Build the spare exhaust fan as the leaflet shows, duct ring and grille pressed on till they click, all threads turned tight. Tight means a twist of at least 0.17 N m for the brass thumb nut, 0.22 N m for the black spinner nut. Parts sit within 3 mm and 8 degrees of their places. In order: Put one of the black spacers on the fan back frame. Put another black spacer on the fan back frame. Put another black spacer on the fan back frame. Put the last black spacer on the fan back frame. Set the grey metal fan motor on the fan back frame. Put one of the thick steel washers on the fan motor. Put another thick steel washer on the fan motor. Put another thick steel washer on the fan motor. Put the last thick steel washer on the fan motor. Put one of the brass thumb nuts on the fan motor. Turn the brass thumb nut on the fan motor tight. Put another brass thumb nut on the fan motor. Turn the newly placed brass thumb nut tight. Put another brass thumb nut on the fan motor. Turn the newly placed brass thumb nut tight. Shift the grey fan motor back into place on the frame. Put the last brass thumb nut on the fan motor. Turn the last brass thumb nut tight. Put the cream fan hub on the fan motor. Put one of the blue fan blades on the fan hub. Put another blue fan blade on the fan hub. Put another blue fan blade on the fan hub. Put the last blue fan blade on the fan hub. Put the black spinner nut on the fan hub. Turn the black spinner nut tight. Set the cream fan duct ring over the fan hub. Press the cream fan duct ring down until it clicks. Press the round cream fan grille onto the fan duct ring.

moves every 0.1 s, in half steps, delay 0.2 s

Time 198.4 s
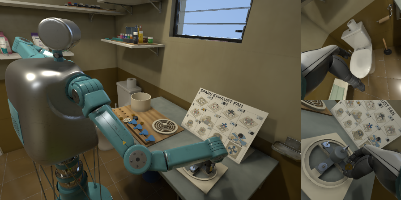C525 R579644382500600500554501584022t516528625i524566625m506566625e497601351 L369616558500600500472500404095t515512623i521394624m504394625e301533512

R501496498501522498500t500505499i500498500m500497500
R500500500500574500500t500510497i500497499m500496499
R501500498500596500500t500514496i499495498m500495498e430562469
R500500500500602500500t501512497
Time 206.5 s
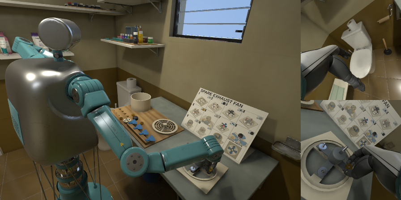C525 R579645381499600500579501561017t516531624i523562625m506564625e493604349 L369617558500600500472500404095t515512623i521394624m504394625e301533512

R501500498500604500500t500506499i499498500m500496499
R501498498500604500500t500501500i499500500m500499500
R498498499498566499500t500499500i500501500m500501500
R498500499498488499500t500499500i500502500m500502500
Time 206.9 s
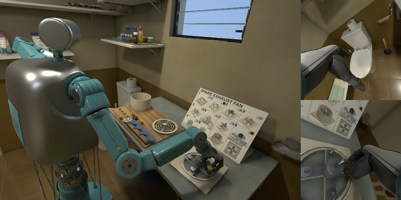C525 R579645381500600501600500492017t516531624i524562625m507564625e489613357 L369616558500600500472500404095t515512623i521394624m504394625e301533512

R499502498499424502500t500499499m500501499
R501500498499400502500t500499500
R502500501500396500500i500500499
R500500500502396499500
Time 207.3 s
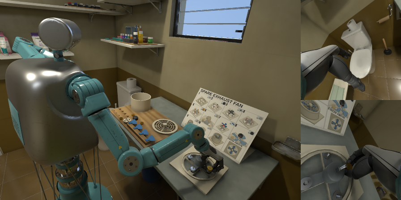C525 R579645381500600500599500489021t516529624i524565625m507566625e489613358 L369616558500600500471500404095t515512623i521394624m504394625e301533512

R500498500502396499500
R500498500502398501500e549452501
R502498501502400501500t499503500i500499501m500496500
R502498501502404499500
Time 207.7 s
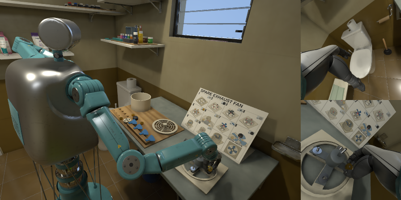C525 R579645381500600499581501559022t516528624i524565624m507566625e492604348 L369616558500600500472500404095t515512623i521394624m504394625e301533512

R502496501502426499500t499499500i500498501m500501500
R500498500500490500500t500504499i500501500m500500499e510496511
R500498500498552499500t500509498i500499499m499497499e455540474
R499500498500588500500t501514496i499497498m499494498
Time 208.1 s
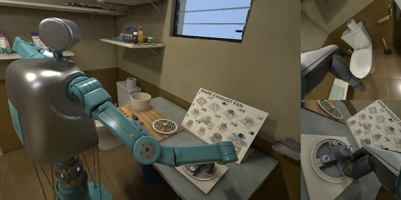C525 R579645382500600501528500596020t516528625i524564625m507564625e505593355 L369616558500600500472500404095t515512623i521394624m504394625e301533512

R501498498501598498500
R502498501501602498500t502511497i499496499m500493498
R502498501501602498500e460546512
R500498500501602498500
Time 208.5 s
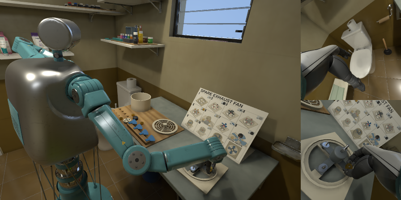C525 R579645381499600500572501570017t515532624i523563624m506564625e495602349 L369616558500600500472500404095t515512623i521394624m504394625e301533512

R500498500500604500500t500509498i500497499m500494498
R500498500500604500500t500504499i500499500m500498499
R500498500500598500500t500499500i499500500m500500499
R500498500498536499500t500499500i500501500m500501500
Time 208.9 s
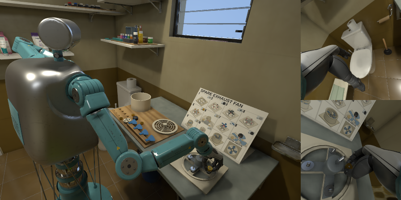C525 R579645381500600500600500503017t516532624i523563625m506564625e489611354 L369616558500600500472500404095t515512623i521394624m504394625e301533512

R501500498498458499500t500498500i500501500m500501500
R499500498500410500500t500499500
R501500498500398500500i500501500
R500500500500396500500
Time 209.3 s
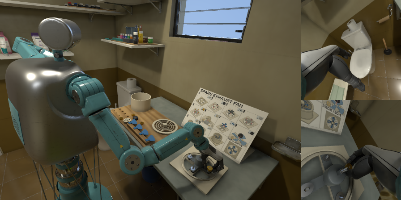C525 R579645381500600500598500478021t516530624i523564625m506566625e489613359 L369617558500600500472500404095t515512623i521394624m504394625e301533512

R500500500502396501500
R500498500502396501500e539454488
R502498501502398499500t500501500m500498500
R502498501502404499500t499500500i500501500m500499500
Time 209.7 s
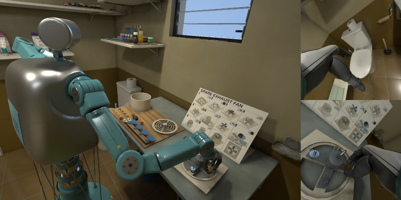C525 R579645381499600499587501549022t515529624i523565625m506566625e491604348 L369617558500600500472500404095t515512623i521394624m504394625e301533512

R502500501502410501500t500505499i500499500m500498499
R502498501502444501500t500510498i500497500m500496499
R502496501500512500500t501513497i500495499m500495498e490512497
R500498500500568500500
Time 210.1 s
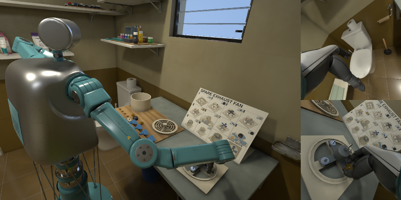C525 R579645381500600500534500594022t515529624i523566625m506565625e504594353 L369616558500600500472500404095t515512623i521394624m504394625e301533512

R499498498500594500500t500513496i500496499m500495498
R500498500501600498500m499494498e435548472
R500498500501602498500t501511497m499493498
R500498500501602498500i499497499
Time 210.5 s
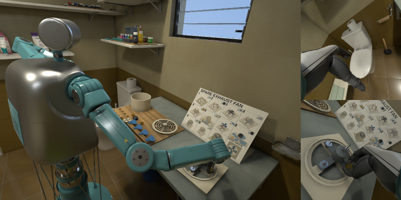C525 R579645381499600500562501578017t516532624i524563624m507565625e497600349 L369616558500600500472500404095t515512623i521394624m504394625e301533512

R500498500500602500500i499496499m500492497e481544539
R501498498500602500500t500508498i499497499m500495498
R501498498500604500500t500502500i500499500m500498500
R501498498498594499500t500499500i500501500m500501500
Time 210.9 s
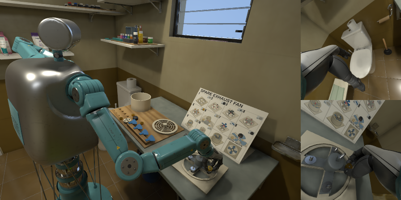C525 R579645382500600500599500517017t516532624i524563625m506565625e489609351 L369616558500600500472500404095t515512623i521394624m504394625e301533512

R501498498498558499500t500499500i500501500m500502500
Rt500498500i500502500m500502500
hold
R500500500500500500500
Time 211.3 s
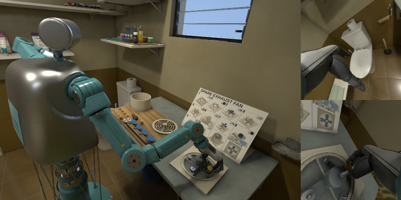C525 R579644381500600500590500456020t516530624i524565625m506566625e491614364 L369617558500600500472500404095t515512623i521394624m504394625e301533512

Rt500500499
R499502502500474500500
R499502502500434500500i500499500
R500500500500408500500
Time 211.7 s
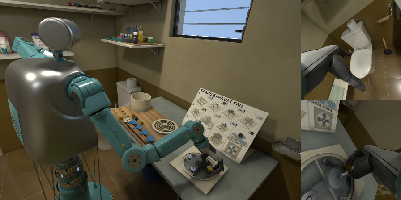C525 R579644381500600500590500457022t515530624i524566625m506567625e491614364 L369616558500600500472500404095t515512623i521394624m504394625e301533512

R501498498500398500500t500498501i500501500
R501498498500398500500i500501500
R500498500502398499500
R500498500502398499500
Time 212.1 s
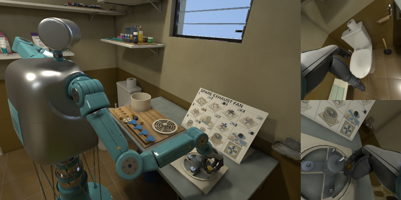C525 R579645381499600499598501521023t516528624i524566625m506567625e489610353 L369616558500600500472500404095t515512623i521394624m504394625e301533512

R502498501502398501500t500501500m500499500e552454508
R502498501502402501500i500499501m500498500
R502500501502408501500t500505499i499499500m500498499
R502498501501434498500t500510497i499497499m500496498
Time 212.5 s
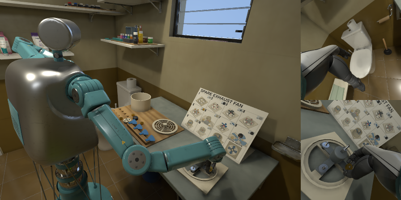C525 R579645382500600499559501581024t516528625i524566625m506567625e496600348 L369617558500600500472500404095t515512623i521394624m504394625e301533512

R500498500500496500500t501514496i499495498m500495498e502500507
R500500500500554500500e454538471
R500498500500586500500m500496499
R500498500500600500500m500495499
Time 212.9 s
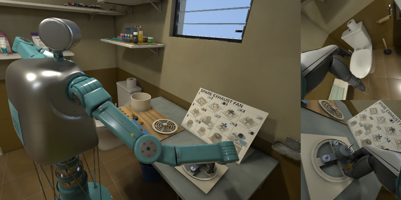C525 R579645381499600500536500593018t516531624i523563624m506564624e505594354 L370616558500600500471500404095t515512623i521394624m504394625e301533512

R500498500501602498500e444546485
R500498500501602498500i500497499m500494498
R501498498501602498500
R501498498500602500500t500509498m500494498
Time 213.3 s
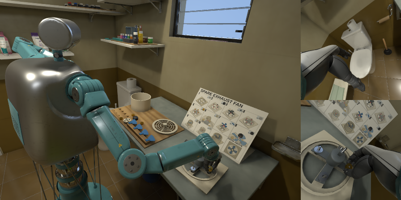C525 R579645381500600500588500548017t516532624i523563624m506565625e492603348 L369616558500600500472500404095t515512623i521394624m504394625e301533512

R501498498500604500500t500504499i499499500m500498499
R501498498498598499500t500499500i499500500m500501500
R501498498498536499500t500499500i500501500
R501500498498458499500t500499500i500501500m500501500
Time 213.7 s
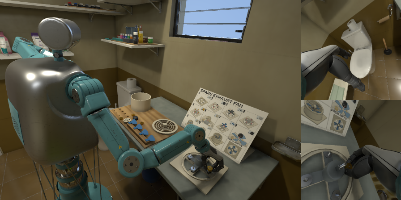C525 R579645382500600501597500476018t516531624i524564625m507565625e490611356 L369616558500600500472500404095t515512623i521394624m504394625e301533512

R499500498500410500500
R498500499500398500500
R500500500500396500500
R502500501502396501500e522458471
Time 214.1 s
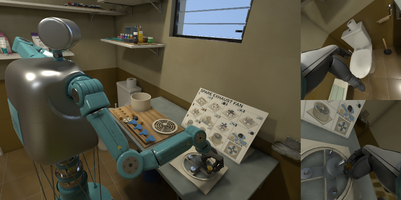C525 R579645381500600500600501505021t516530624i524565625m507566625e489610354 L369616558500600500471500404095t515512623i521394624m504394625e301533512

R500498500502398499500
R500498500502398499500t499500500i500500501m500501500
R502498501502404501500t499501500i500497500
R504498501502410501500i500501500m500499500
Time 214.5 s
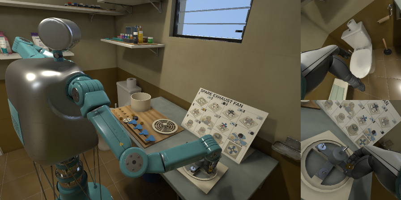C525 R579645381500600499570501571021t516530624i524565625m507567625e494602347 L369616558500600500472500404095t515512623i521394624m504394625e301533512

R502498501502444499500t499506498i500499499m500497499
R500498500501510498500t500512497i499498499m500494498e491512495
R500500500498564499500t500513496i499496499
R501498498500590500500e433550457
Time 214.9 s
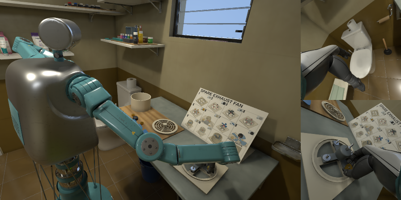C525 R579645381500600501528499596020t516530624i524564625m507565624e506592354 L370616558500600500472500404095t515512623i521394624m504394625e301533512

R500498500500600500500t501511497m499495499
R500498500501602498500
R500498500501602498500i500497499e464544511
R500498500501602498500i500496499m500494498
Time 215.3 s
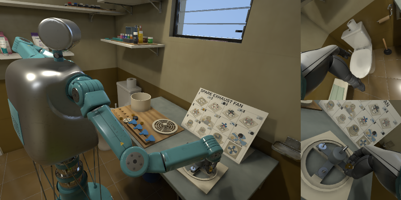C525 R579645381499600499580501560017t516532624i523563624m506565625e494601347 L369617558500600500472500404095t515512623i521394624m504394625e301533512

R502498499500604500500t501507498i500497499m500495498
R502498499500604500500t500502500i499499500m500499500
R501498498500590500500t500499500i499501500m500501500
R501498498498520499500t500499500i499502500m500502500
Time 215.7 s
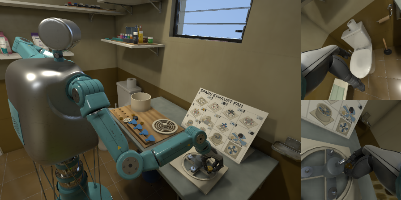C525 R579645381500600500599500490017t516532624i524564624m506564625e489610353 L369616558500600500472500404095t515512623i521394624m504394625e301533512

R501500498498444499500
R499500498500406500500
R500500500500398500500
R500500500500396500500t499501499
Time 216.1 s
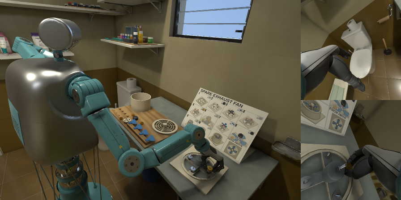C525 R579645381500600500600500490021t516530624i523566625m506566625e490611356 L369616558500600500471500404095t515512623i521394624m504394625e301533512

R500500500502396499500
R501498498502396499500e540456496
R502498501502398499500t499500501i501500501m500501501
R502498501502408501500t499498501i501498501
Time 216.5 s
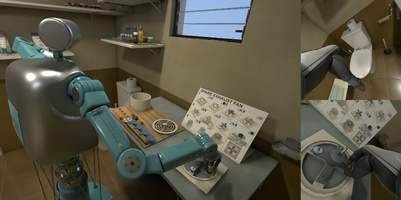C525 R579645381500600499580501560021t516531623i523566625m506567625e492602346 L369616558500600500472500404095t515512623i521394624m504394625e301533512

R502498501502418501500t499497501i501497501
R502498501502446501500t500502500i500500499m500498500
R500498500500506500500t501508498i499498499m500495498e494510498
R501500498498558499500t501514496i499496498m500493497e448542461
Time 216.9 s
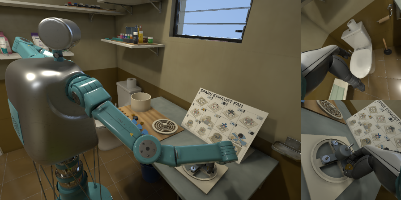C525 R579645382500600500529500596023t515528624i524564626m506568626e504593353 L369616558500600500472500404095t515512623i521394624m504394625e301533512

R499500498500586500500t501514496i499495499m500494498
R500498500501598498500
R500498500501602498500e444542483
R500498500501602498500
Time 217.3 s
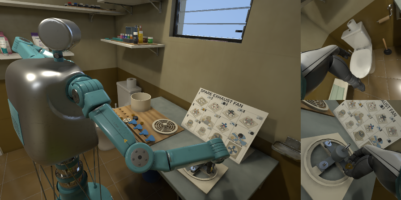C525 R579645381499600500565501576017t515532624i523564625m506565625e498598349 L369616558500600500472500404095t515512623i521394624m504394625e301533512

R502498501502602501500i499494498m500494498
R502498501500602500500t501509498i499495499m500495498
R501498498500604500500t500504499i500498499m500498499
R501498498499600498500t500500499i500501500m500501500
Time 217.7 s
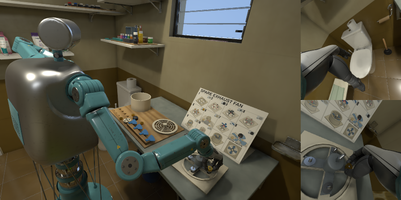C525 R579645381499600500599501513017t515532624i523564625m506564625e490606349 L369616558500600500472500404095t515512623i521394624m504394625e301533512

R501498498499570498500t500499500i500501500m500502500
Rt501499500i500501500
R500500500500506500500i500501500
hold
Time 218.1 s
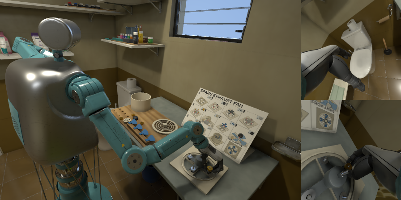C525 R579644381501600500590500456021t514530624i524565625m506566625e492612361 L369617558500600500472500404095t515512623i521394624m504394625e301533512

hold
R500502500499460502500
R500502500499420502500t501501499
R501500498500404500500
R500500500501402498500
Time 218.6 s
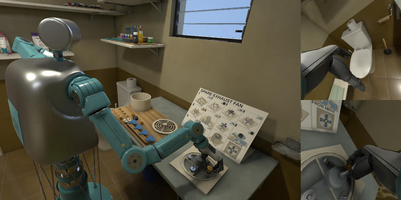C525 R579645381500600500593500464022t514529624i524566625m506566625e491612359 L369617558500600500472500404095t515512623i521394624m504394625e301533512

R500500500500400500500
R500498500502400501500t500500501e522456473
R502498499502402501500
R502498501502402499500t500499501i500498500m500501500
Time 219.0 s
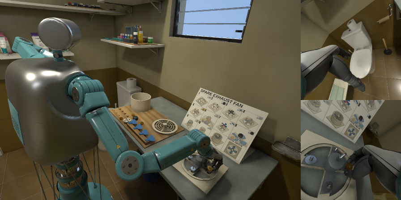C525 R579645382499600499594501533021t515530623i524566625m506566625e490604347 L369617558500600500472500404095t515512623i521394624m504394625e301533512

R502498501502406499500i500501500
R502498501502414499500t501505499i500498500m500497500
R502498501500470500500t501511497i499496499m500494499e524492525
R500498500498540499500t500513497i499495499
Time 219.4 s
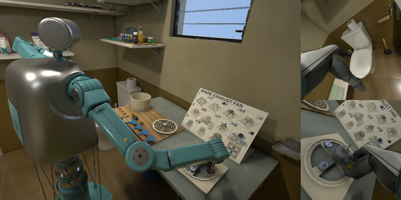C525 R579645382500600500550500586023t515529624i524565625m506567625e500596349 L369616558500600500472500404095t515512623i521394624m504394625e301533512

R501500498498584499500t499513497i499495499m500496499
R501498498501596498500m500496498e438542467
R500498500501598498500t502511497m500493498
R502500501500598500500i500495499
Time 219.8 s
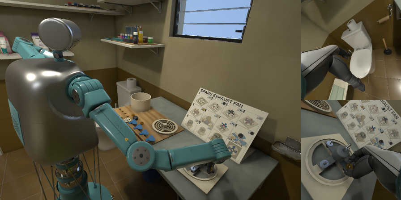C525 R579645381499600499561501579017t515532624i523563625m506565625e497598347 L369616558500600500472500404095t515512623i521394624m504394625e301533512

R502500499500598500500m499492497e480540528
R501498498501600498500t503508498i500497499m499493498
R501500496501600498500t502504499i499499500m500497499
R501500498500598500500t501500500i499501500m501500500
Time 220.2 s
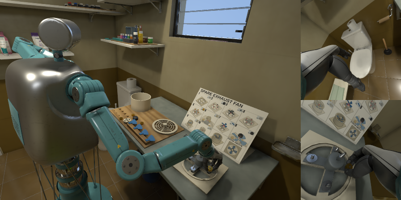C525 R579645382499600500598501522016t514532624i524562625m507565625e490606348 L369616558500600500472500404095t515512623i521394624m504394625e301533512

R501498498498572499500t501499500i499501500m501502500
R500498500498532499500t501499500i499501499m500503500
Rt501499500i500501500m500503500
Ri500501500m500501500
